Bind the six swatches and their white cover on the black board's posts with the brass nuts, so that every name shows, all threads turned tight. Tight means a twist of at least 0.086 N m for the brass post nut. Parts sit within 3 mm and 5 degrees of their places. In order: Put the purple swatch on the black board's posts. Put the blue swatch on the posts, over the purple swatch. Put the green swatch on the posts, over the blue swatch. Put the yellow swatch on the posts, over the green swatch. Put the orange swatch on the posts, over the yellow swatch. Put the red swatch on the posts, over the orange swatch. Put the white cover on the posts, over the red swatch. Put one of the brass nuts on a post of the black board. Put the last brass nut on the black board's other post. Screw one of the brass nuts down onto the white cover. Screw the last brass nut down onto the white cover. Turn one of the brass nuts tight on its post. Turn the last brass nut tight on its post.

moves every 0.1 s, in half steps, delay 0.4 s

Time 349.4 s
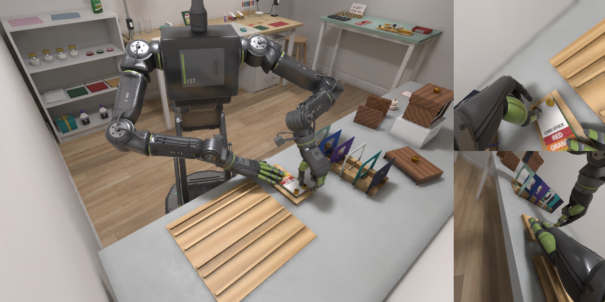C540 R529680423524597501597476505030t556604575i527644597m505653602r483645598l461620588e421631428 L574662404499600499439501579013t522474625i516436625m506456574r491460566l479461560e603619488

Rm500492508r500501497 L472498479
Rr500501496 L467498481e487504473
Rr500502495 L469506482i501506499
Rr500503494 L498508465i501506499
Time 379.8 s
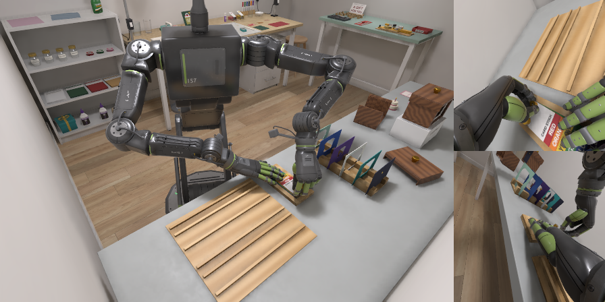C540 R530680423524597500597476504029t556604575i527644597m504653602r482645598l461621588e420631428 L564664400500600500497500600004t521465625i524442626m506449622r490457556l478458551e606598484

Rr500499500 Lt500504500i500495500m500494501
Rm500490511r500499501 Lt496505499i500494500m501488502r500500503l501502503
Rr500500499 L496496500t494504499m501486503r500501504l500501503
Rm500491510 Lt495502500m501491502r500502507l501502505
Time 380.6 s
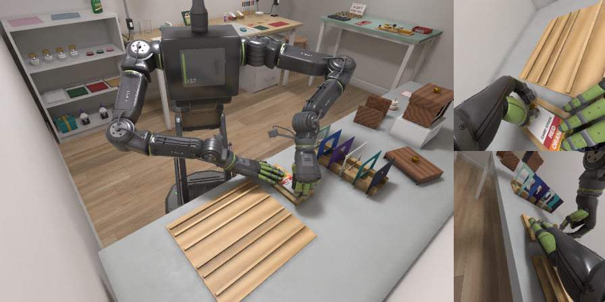C540 R530680423524597500597476504030t556604575i527644597m505653603r483644599l461621588e420631428 L563664399500600500498500600021t518472624i524435626m506437624r490458559l478459553e606598483

Rm500491509r499501497 L523476525
Rm500492508r499502496 L538490540r500501501l501500501
Rm500492507r499503495 L534506535r500501501l501500501
Rr499503494 L520516522
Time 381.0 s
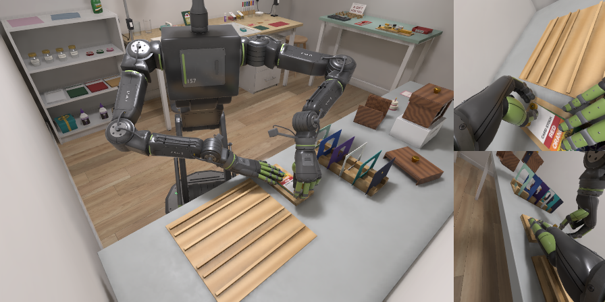C540 R530680423524597500597476504029t556604575i527644597m505653603r483644599l461621588e420631428 L563663399500600500498500600022t516472624i524435626m506435625r490458563l478460557e607597484

Rr500504493 L507514508r500500501l500500501
Rr500504493
Rm500490510r500504492
Rm500490510r500502497
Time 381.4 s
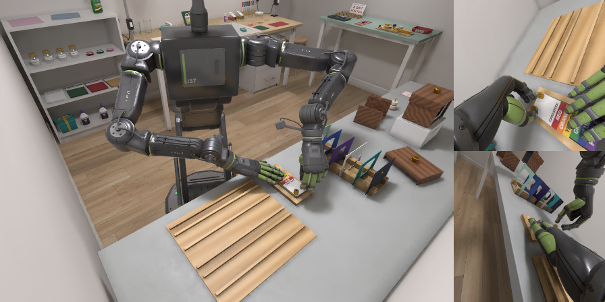C540 R530680423524597500597476505030t556604575i527644597m504653602r482645598l461621588e420631428 L569661405500600500497500600021t515472625i524436626m506435625r490459565l479460558e610595492

Rr500500499
Rm500490511
Rm500489511r500501499l500499500
Rm500490511r500499500
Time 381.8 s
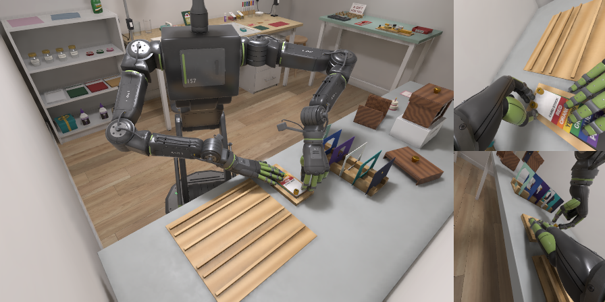C540 R529680423523597501597477504030t556604575i527644597m504654601r482648594l461621588e420631428 L571663406500600500498500600021t515472625i524436626m506435625r490459566l478461559e610596493

Rr500500499l499502497
Rr500499500l499504495
Rm500490510r500499501 L497500501
Rm500491509 L496504498
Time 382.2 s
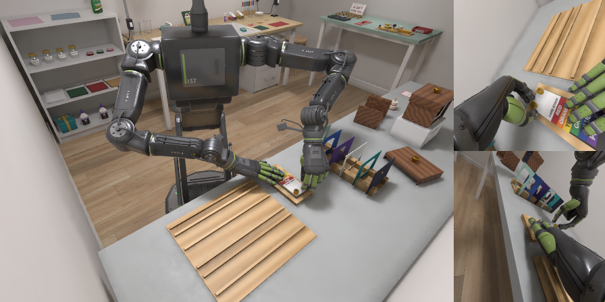C540 R529680423524597501597476504030t556604575i527644597m504653602r482646596l461619590e420631428 L571663406500600500498500600021t515472625i524436626m506435625r490459566l478461559e610596493

Rr500500501 L496504498500478500500
Rm500490509r500499501 L497502501501438498500
Rr500500501 L499498502501410498500
L499496502499402497500
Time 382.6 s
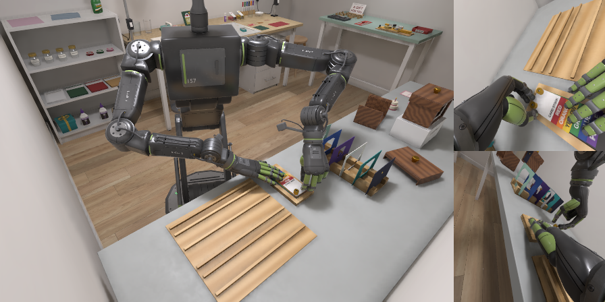C540 R529680423524597501597476504030t556604575i527644597m504654602r482645597l460620589e420631428 L570663406500600500498500600021t515472625i524436626m506435625r490459566l478461559e610596493

Rm500490510 L499496502499400497500
Rm500489511r500497503 L499496502499400497500e457516422
Rr500496504 L496496503501400498500
Rr500497502 L496496503501400498500
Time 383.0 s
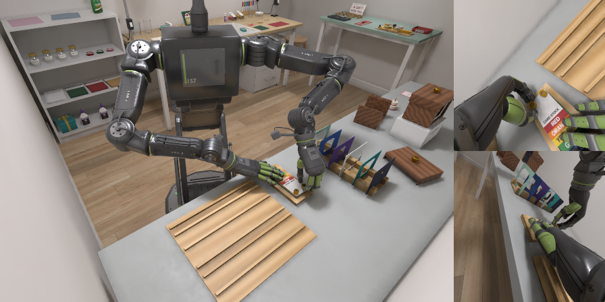C540 R530680423524597501597476504030t556604575i527644597m504653602r482646597l460620589e420631428 L570664406499600500452499588021t515472625i524436626m506435625r490459566l478461559e608598487

Rr500500499 L496496503501422498500
L498498504501462498500
Rm500490510 L498498504501490498500
hold
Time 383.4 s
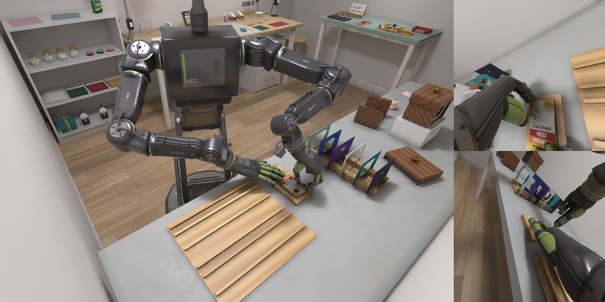C540 R530680423524597501597476505029t556604575i527644597m504653602r482644598l460620588e420631428 L570664406499600500406499534021t515472625i524436626m506435625r490459566l478461559e599602472

hold
hold
Rm501490510 L501500498t500494500i500507500m500505500
Rr500500501 L502502496
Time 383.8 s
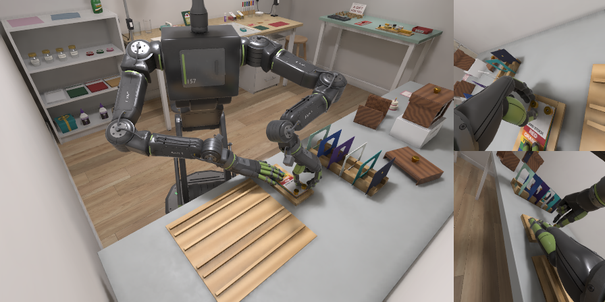C540 R530680423524597501597476505030t556604575i527644597m504653602r482645597l460620588e420631428 L570663406500600500400500508021t515472625i524436626m506435625r490459566l478461559e594605465

L501502498t500494500i500507500m500505500
Lt500499500i499502500m500505500
Li499502499m500505500
Lm500506500
Rm500490511r500500499 Lt501493498i499506498m500502498
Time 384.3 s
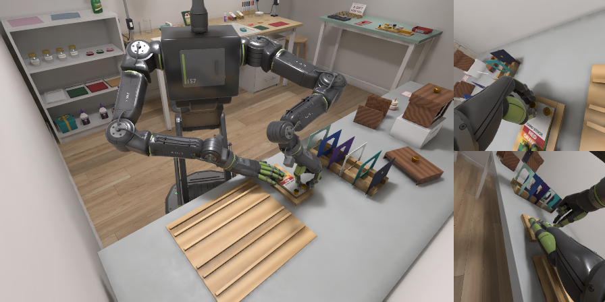C540 R530680423524597501597476504030t556604575i527644597m505653602r482645597l460620588e420631428 L571664406500600500400500508012t515467625i524441626m506439626r490459566l478461559e594605465

Lt502484495i499510497m500505496r500500498l501500498
Rr500499500 Lt502477492i498512496m499508495r500500497
L497498501500504500500l501500497
Rm500489511r500500501 L499498502500532500500t503479492i497512496r500500497e516488517
Rr500500501 L500498500500562500500m500509496r500500497l501500498
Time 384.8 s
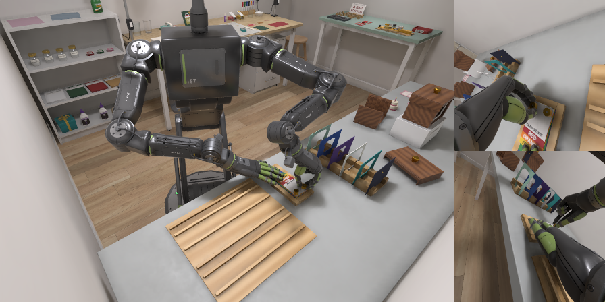C540 R530680423524597501597476504030t556604575i527644597m505654602r482645597l460621588e420631428 L571664406500600500400500508010t515468625i524442626m506444626r490459566l478461559e594605465

L502498501500576500500t503478491i497512495m500509495r500500497l500500498
L501498498499578502500i497513495r500500497l500500498e541480557
L501498498499578502500m500507496l500500498
Rm500490510 L499498497499580502500t497478491m500506497r500499497l500499498
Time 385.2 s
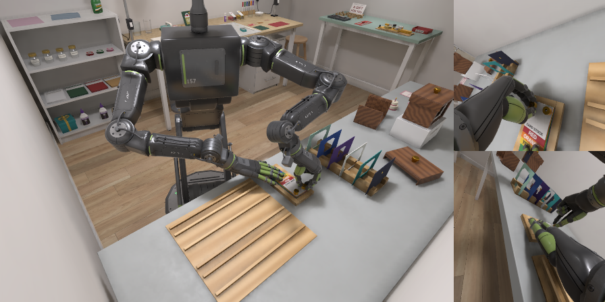C540 R529680423524597501597476504030t556604575i527644597m505654602r482645597l460621588e420631428 L570664406500600500402500518006t514465624i525443626m505444625r490459563l479460556e595604467

L497498496499582502500
L497498496499580502500t493478492i496515494m501503499r500499498l500499498
Rm501490509 L497498496499580502500t491479492r500499498
L496496494499576502500t489480492i496515494l500499499e515482537
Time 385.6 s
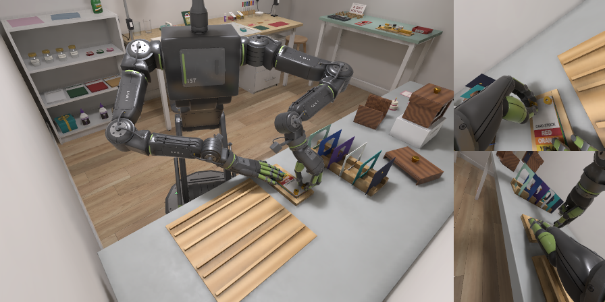C540 R529680423524597501597476504030t556604575i527644597m504653603r482645597l460621588e420631428 L571664406500600500426500567005t520465624i525442626m505447623r490460559l479460554e603601478

Rm501491508 L496496496497548501500
L494496495497518501500t487479491m501500500r499499499
hold
Rm501490510 L494496495500502500500t486479491
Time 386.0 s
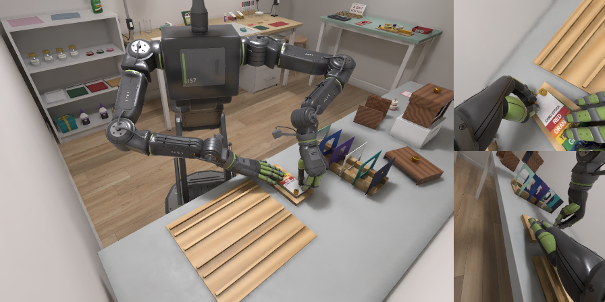C540 R530680423524597501597476504030t556604575i527644597m504653603r482645597l460621588e420631428 L571664406500600501476499597002t524463624i525442626m505449623r490458557l478459551e609599490

hold
Lm500498501
Lt496483494i496511496
Lt499494498i499504499m500499500
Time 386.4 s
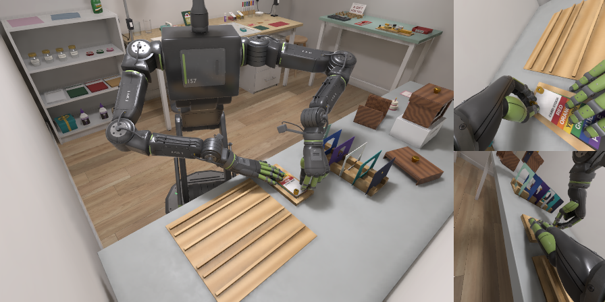C540 R530680423524597501597476504030t556604575i527644597m504653602r482645597l460621588e420632428 L571664406500600500497500600003t522464624i526442626m506450623r490457556l478458551e610597493

L493494496t501501500i500499500
Lt500503500i501497500m500496500
Lt499504500i500495500m501494501
Lt499507499i499491499m501485502r500501504l501502502
Rm500490511 Lt499506499i499495499m501483504r500501503l501503503
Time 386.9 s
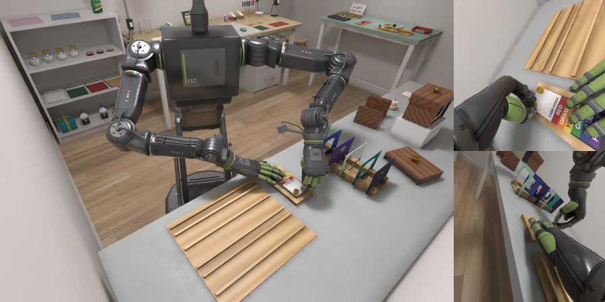C540 R530680423524597501597476504030t556604575i527644597m504653602r482645597l460621588e420631428 L571664406500600500497500600004t515465625i525442626m505450623r489457556l478458551e610597493

Lt499501500i499498499m501484504r500502506l500501504
Li499501500m500496502l500501503
R495504502m500490510 L500494500t500505500i499494500m500495500
R495488502m500491509r500499501 L500478500t500513500i499486500m500489500r500500502l501500502
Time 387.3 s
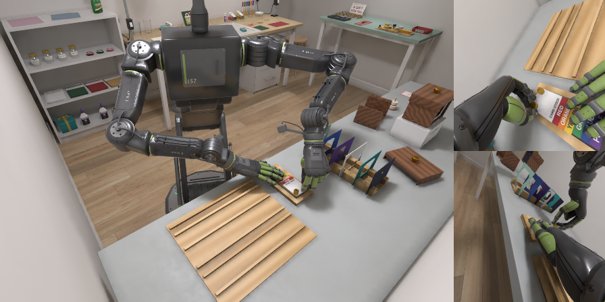C540 R530680423524597501597476504030t556604575i527644597m505653602r483645597l460621588e420631428 L571664405500600500497500600014t516471625i525436626m506446622r489458557l478459551e610597492

R496468500 L499454502r500500502l501500502
R491438495m500491508 L496426512i500493500
R482412491m500497502e489448477 L494406521r500500502l500500502
R470404480m500506494r500501499 L492396534r500500502
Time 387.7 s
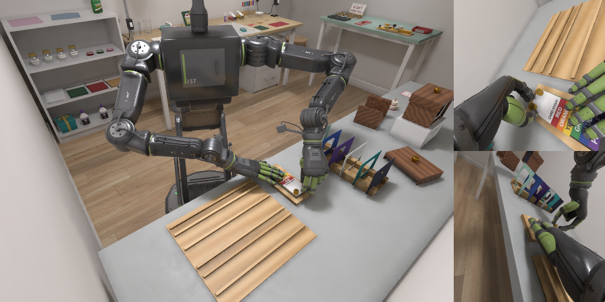C540 R529680423524597501597476504030t556604575i527644597m505654602r483645597l460621588e420631428 L570664405500600500498500600024t515473624i524434625m507432626r490460562l478461556e610597492

R460416473m500509492 L492404543
R463436475m500507493 L494426538l501500501
R473456482 L495446527
R485476490l500499500 L497472514
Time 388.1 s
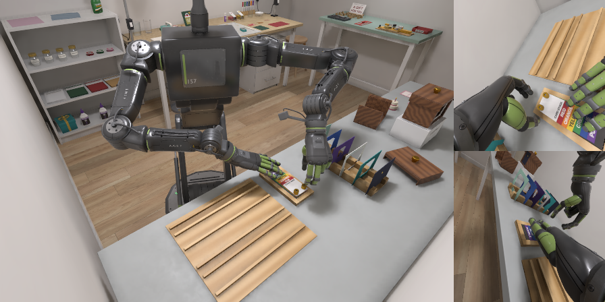C540 R528668422521598501598479504025t556604575i527644597m505644611r483644598l460621588e419625425 L570650407500600500497500600049t515485624i524421625m507421626r490460564l478461558e611593496

Rm500501499 L497490505
Rl500503497
hold
hold
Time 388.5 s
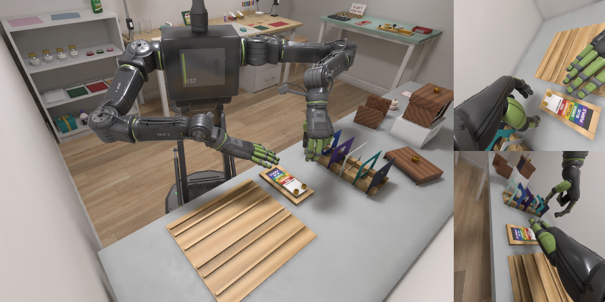C540 R521654417521598501598479504029t556604575i527644597m505653603r482645597l460621588e413617422 L569634414500600499497501600050t515486624i524421625m507421626r490460566l479461559e612589502

Rl500500499
R496498503
R495500502 L496496503
Rl499503496
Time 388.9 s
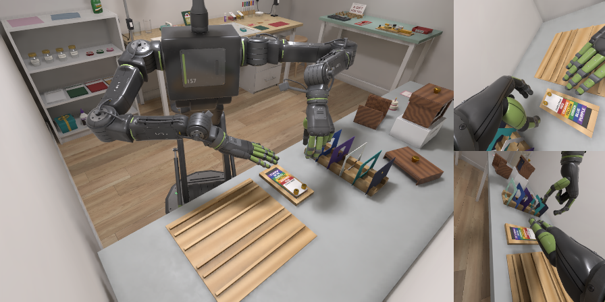C540 R520654416520598501598480504030t556604575i527644597m505654602r482645597l461621587e412617422 L569633415500600500497500600050t515486624i524421625m507421626r490460566l479461560e612589502

hold
Rl499503496 L497498501
hold
hold
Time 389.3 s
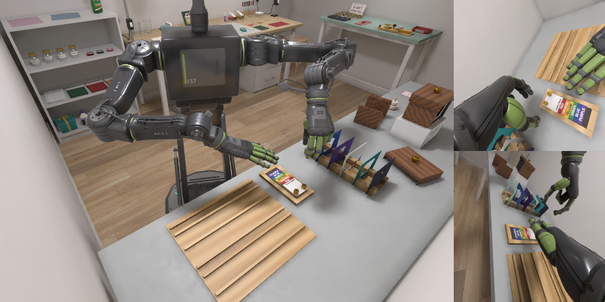C540 R520654416520598501598480504030t556604575i527644597m505654602r482645597l461619589e412617422 L569633415500600500497500600050t515486624i524421625m507421626r490460566l479461560e612589502

hold
hold
hold
hold
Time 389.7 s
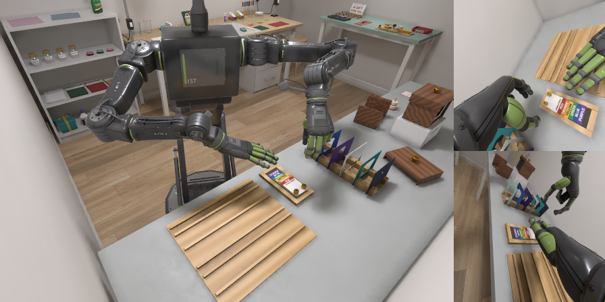C540 R520654416520598501598480504030t556604575i527644597m505654602r482645597l461620588e412617423 L569632415500600500497500600050t515486624i524421625m507421626r490460566l479461560e612589502

hold
hold
hold
hold
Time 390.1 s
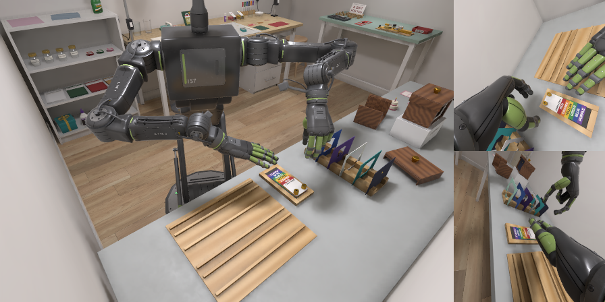C540 R520654416520598501598480504030t556604575i527644597m505654602r482645597l461620588e412617423 L569632415500600500497500600050t515486624i524421625m507421626r490460566l479461560e612589502

done
